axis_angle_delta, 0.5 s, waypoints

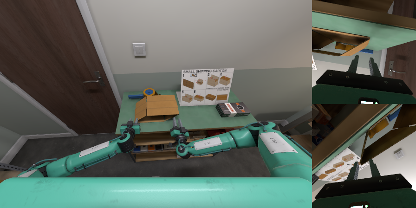R 535 -145 73, 100 5 0, -5 90 44, 33. L 524 153 87, 91 1 -42, -2 100 -1, 33. Base. Head 0 48. Camera 133 1 691, 67 0 -75, 0 -100 0

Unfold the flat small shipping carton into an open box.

right position: 0.0 -0.1 0.0; rotation: -0.82 0.38 0.43 0.2
left position: -0.2 -5.0 -1.1; rotation: 0.76 -0.65 -0.07 34.7
base: 0.0 0.0 0.0
